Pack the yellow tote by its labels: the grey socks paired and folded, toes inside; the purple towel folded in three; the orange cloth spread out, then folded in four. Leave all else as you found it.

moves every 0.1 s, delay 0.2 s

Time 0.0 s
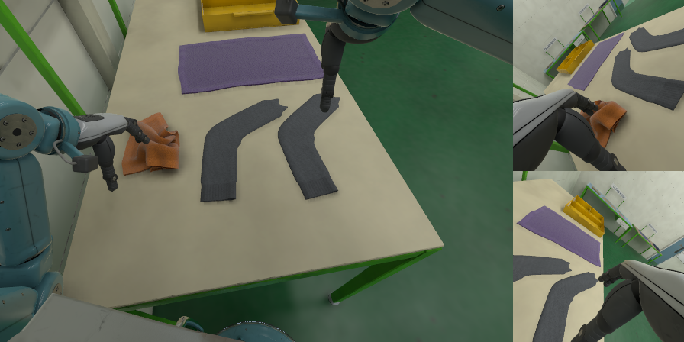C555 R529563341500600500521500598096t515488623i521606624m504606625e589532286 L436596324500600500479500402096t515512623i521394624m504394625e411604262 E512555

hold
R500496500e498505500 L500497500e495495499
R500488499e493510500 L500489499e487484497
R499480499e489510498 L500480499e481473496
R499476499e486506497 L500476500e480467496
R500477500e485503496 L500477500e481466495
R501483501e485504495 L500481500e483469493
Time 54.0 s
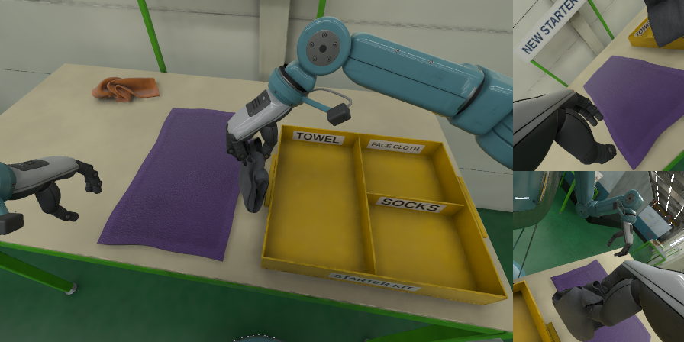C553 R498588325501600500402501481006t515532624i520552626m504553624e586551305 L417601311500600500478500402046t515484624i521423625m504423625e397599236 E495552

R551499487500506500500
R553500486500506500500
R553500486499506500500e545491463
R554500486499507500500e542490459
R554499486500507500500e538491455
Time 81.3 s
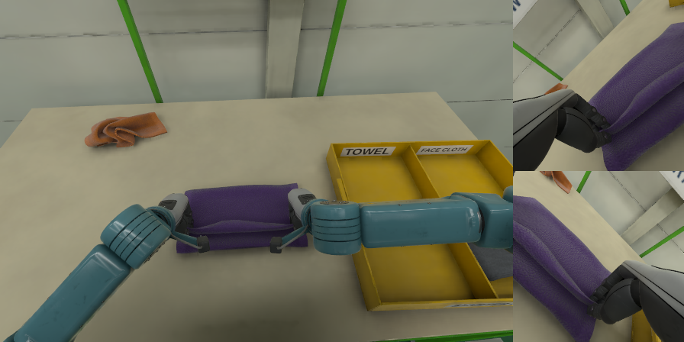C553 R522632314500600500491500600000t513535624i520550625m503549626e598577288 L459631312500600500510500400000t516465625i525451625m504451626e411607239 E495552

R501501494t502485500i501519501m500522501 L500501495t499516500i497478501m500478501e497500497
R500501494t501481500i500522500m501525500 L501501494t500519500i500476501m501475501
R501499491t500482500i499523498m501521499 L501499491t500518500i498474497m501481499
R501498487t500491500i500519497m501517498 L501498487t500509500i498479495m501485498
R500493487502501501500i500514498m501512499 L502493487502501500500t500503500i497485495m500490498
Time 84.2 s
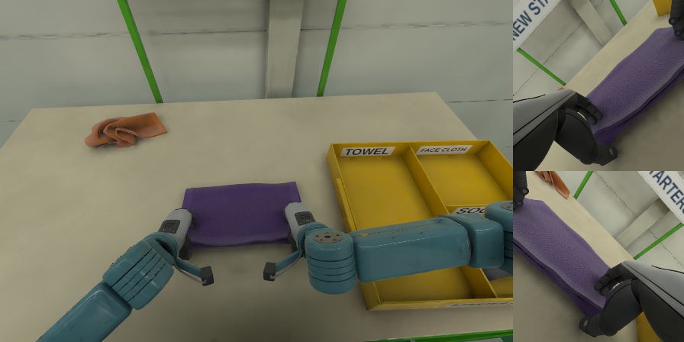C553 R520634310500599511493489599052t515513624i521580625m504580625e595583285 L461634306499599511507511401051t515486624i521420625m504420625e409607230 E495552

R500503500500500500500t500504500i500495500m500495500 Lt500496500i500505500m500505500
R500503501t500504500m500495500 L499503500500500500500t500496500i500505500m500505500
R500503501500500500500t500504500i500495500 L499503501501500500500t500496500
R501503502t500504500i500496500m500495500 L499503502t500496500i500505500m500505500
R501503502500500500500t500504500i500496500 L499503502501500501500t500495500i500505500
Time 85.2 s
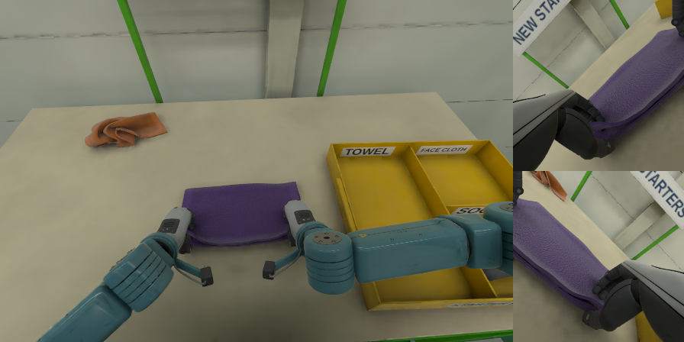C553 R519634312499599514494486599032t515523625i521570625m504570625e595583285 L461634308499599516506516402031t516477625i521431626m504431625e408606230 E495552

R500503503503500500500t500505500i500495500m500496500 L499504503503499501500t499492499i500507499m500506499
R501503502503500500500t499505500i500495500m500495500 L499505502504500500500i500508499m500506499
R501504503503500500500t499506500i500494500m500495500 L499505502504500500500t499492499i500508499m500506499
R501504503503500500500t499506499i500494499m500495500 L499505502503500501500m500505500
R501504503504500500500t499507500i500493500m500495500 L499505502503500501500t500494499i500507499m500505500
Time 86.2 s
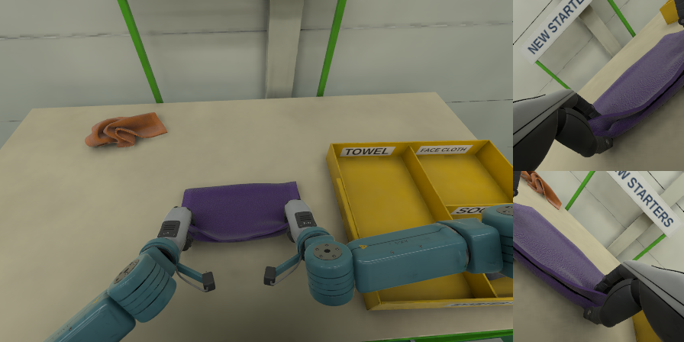C553 R519634314497596527493473596016t516528625i521559627m504559626e595583285 L460634311498596528506529404014t515472625i521443626m504442626e407606227 E495552

R501506502502500499500t499502500i500491498m500493499 L499507502501500501500m500506500
R501506502i500495499m500493499 Lt500493499i500504499m500502498
Ri500495499m500498499 Lt501486497i500508498m500504497
R501505502498500499500t500510498i499491497m500496498 L498506502498499500500t501481495i499511496m500506496
R501503503496500499500t500517495i498487495m500494496 L498502503496499500500
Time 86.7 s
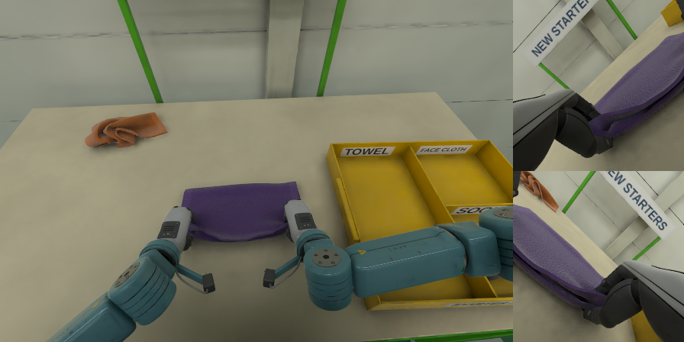C553 R519633315497595531494468595011t516528625i522553626m504554627e594584284 L461634311498595531506531405012t515471625i521444625m504445626e407606226 E495552

R501497505491501499500t501520494i498486494m500492496 L498496505491499500500t501484495
R501490507486501499500 L498489507486500500500
R501484508484500499500e502481514 L499483509484500499500i500509497
R500480509484500499500 L499479509483500499500
R500475512486500499500 L499476512486500499500t501484495m501506498
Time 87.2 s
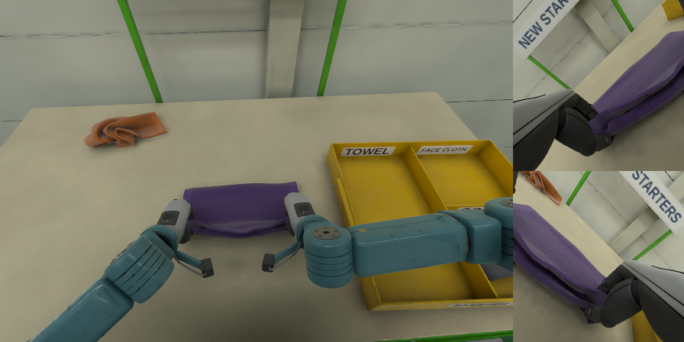C553 R519631316499599517494483598006t516530624i521551626m504551625e595582286 L460631312499599517507517402007t515468624i521446624m504446625e408606231 E495552

R499472516490500499500 L499472516491500500500
R499469519495500500500i499487495 L499469519495500500500i499509497m501507498
R498466522t501518495 L498466522t501483495
R499464523e497478513 L498464523e506486536
R499463523i500487495 L498463523t501482495
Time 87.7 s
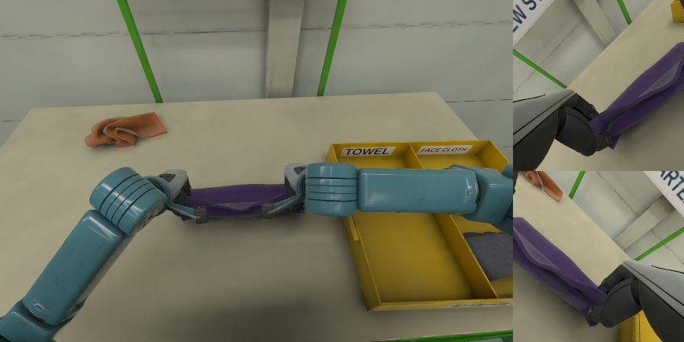C553 R519617323500600499494501600005t516530625i520550626m504550625e594572293 L460617319500600499507499400007t516469624i521447625m505447626e414605250 E495552

R499462523t501519494m501495498 L498462523i499509496m500507497
R498462522 L499462522t501481494
R498466519t500520494 L499467519
R499475514 L499475514
R500485509m500495498 L499485509
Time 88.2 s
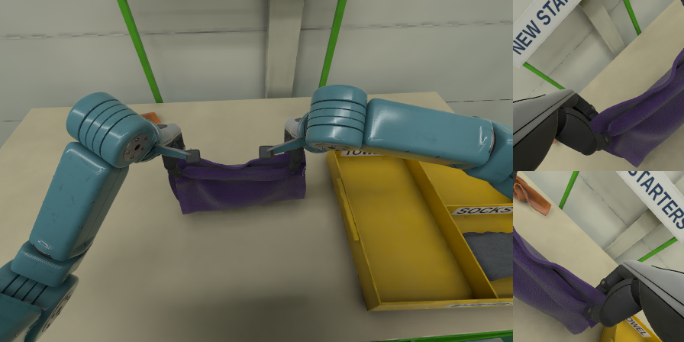C553 R518597335500600499494501600005t517530625i525548625m504550625e592561299 L459597331500600499507499400006t515469625i521448625m504447626e418596268 E495552

hold
hold
Rm501495497
hold
hold
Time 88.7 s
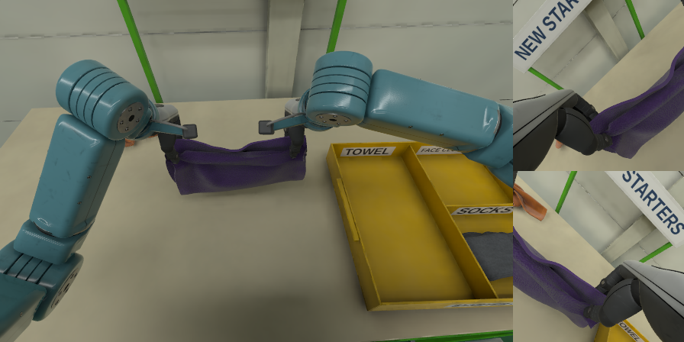C553 R518592338500600499494501600004t517529625i525548625m504550625e591558301 L459592334500600499507499400006t515469625i521448625m504447626e420592274 E495552

L500500500
hold
hold
R497499502500501500500 L497500505500502500500
R493499504500504500500 L494499512500504500500
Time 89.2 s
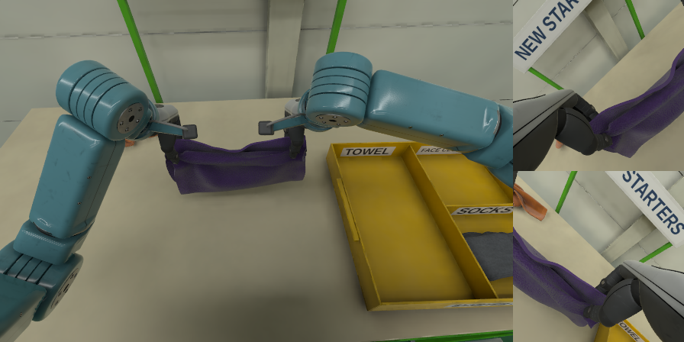C553 R518592338500600499494501600004t517529625i525548625m505550625e591558301 L459592334500600499507499400006t515469625i521448625m504447626e420592274 E495552

R487498507500507500500 L488498521500507500500
R483497509500509500500 L484497529500510500500
R479496511500512500500e468495512 L479495537501512500500
R475495513501514499500t500521494 L478495541501513499500
R473495514501514499500 L477495543501514499500
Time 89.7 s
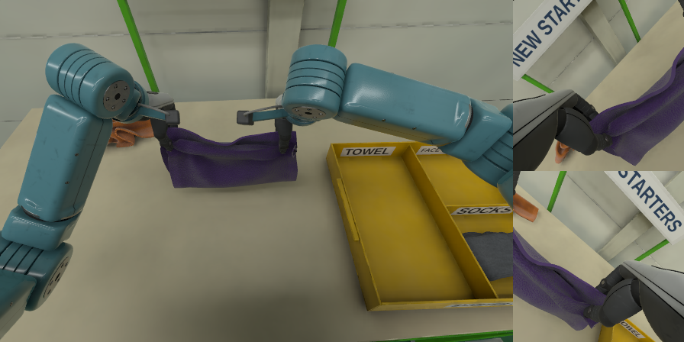C553 R512591341500600499505501600004t517530625i525548625m505550625e584558304 L453591344499600499495498400006t516469625i521447625m504447626e417589276 E495552

R472495514501514500500 L477495544501515500500
R471495514501515500500e459485507 L478495544501515500500
R470495514501515500500m500494497e459476506 L480495544501515500500
R472495513501513500500e462475504 L482495540501514500500
R476496512501511500500e466480501 L485496535501512500500
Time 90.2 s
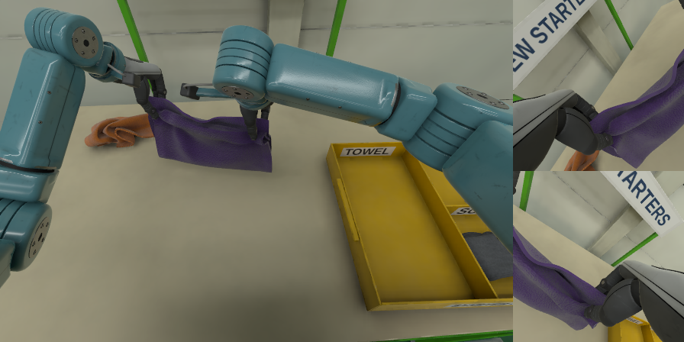C553 R498589349501600500531500595004t516530625i525548625m505550625e563554309 L442589367500600499470499405006t517469625i521447625m504448626e414577284 E495552

R482497509501509501500e473485499 L489497527501509500500
R488497506500506501500e482490498 L493497518501506500500i499510496
R494498502e491495499 L496499508
L499500502
hold
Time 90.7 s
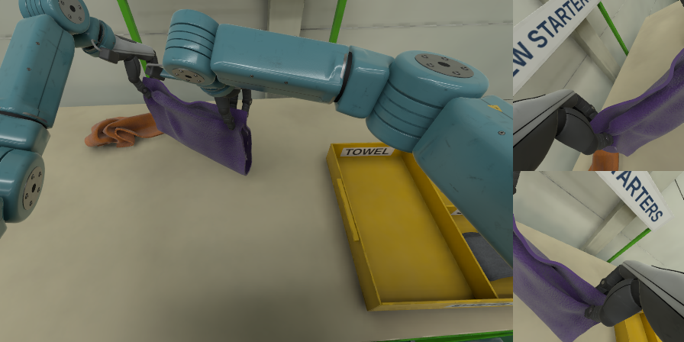C553 R488587354500600500546500589004t515530625i525548625m504551625e546544310 L435587381500600499454500411006t518468625i521447625m504448626e417561293 E495552

hold
hold
hold
L500500500500501500500 B499500495
B498500485
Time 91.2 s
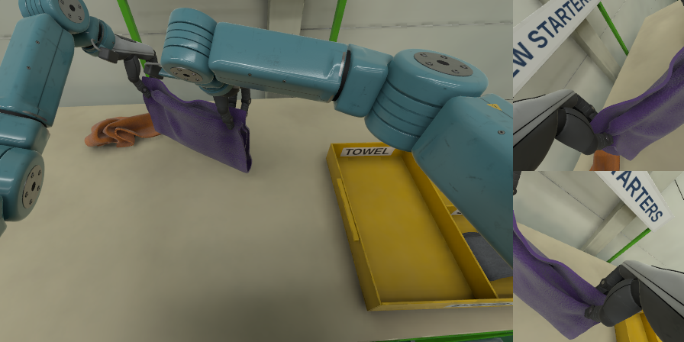C553 R487587353500600500546500589004t515530625i525548625m504551625e546544310 L435587381500600500454500411006t518468625i521447625m504448626e417561294 E495552

B497501475
B496502466
B495503458
B495503449
B494503442
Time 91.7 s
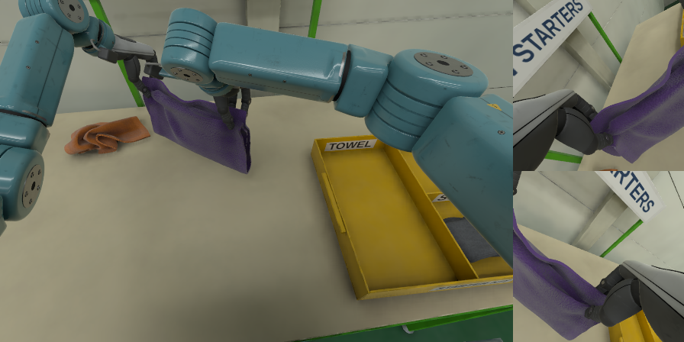C553 R487587353500600500546500589004t515530625i525548625m504551625e544544310 L435587381500600500453500412006t518468625i520447625m504448626e416561293 E495552

B493503436
B492504430
B492505426
B492505423
B492504421
